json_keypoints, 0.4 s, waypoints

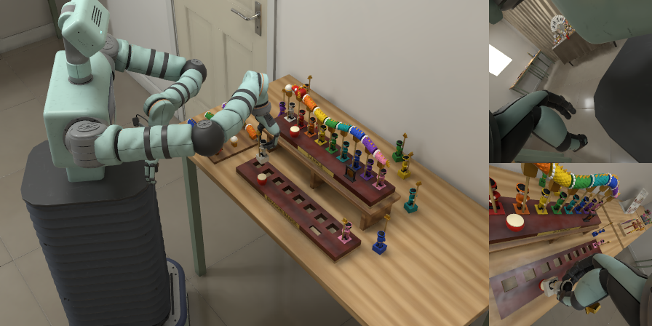R 533 -62 195, -31 16 -94, 72 -61 -34, 15, tips 13 25 104, 20 52 105, 6 53 105. L 190 -119 154, -1 1 -100, 23 97 1, 37, tips 12 -15 104, 20 -65 105, 5 -65 105. Base. Camera 323 -1463 1381, 8 74 -67, 99 -12 -2
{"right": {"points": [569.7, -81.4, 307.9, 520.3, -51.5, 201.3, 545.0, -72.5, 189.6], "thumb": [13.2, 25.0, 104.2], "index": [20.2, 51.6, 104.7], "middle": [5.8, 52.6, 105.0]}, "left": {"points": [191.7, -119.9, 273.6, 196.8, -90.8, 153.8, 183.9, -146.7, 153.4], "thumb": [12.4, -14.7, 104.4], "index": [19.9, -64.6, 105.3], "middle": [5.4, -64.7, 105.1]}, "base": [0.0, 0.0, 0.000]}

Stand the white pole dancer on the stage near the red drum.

{"right": {"points": [572.8, -4.5, 245.2, 524.6, 14.6, 136.5, 540.1, 3.4, 129.6], "thumb": [13.3, 34.2, 101.8], "index": [19.5, 47.9, 103.6], "middle": [5.5, 47.3, 103.1]}, "left": {"points": [249.3, -34.4, 273.1, 250.6, -5.8, 154.0, 246.0, -54.6, 152.3], "thumb": [12.5, -17.9, 104.4], "index": [19.9, -61.0, 105.3], "middle": [5.4, -61.3, 105.1]}, "base": [0.0, 0.2, 0.000]}
